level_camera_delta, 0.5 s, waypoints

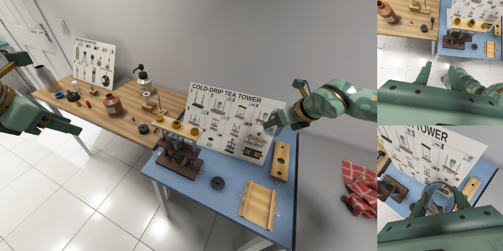R 307 403 406, -15 86 48, 95 -1 31, 57. L -287 273 268, 29 87 40, 82 -1 -57, 42. Base. Head -4 46. Camera 662, 0 71 70, 100 0 0

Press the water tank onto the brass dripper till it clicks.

R309424498500458500490 L500500500 B500500500 E501500
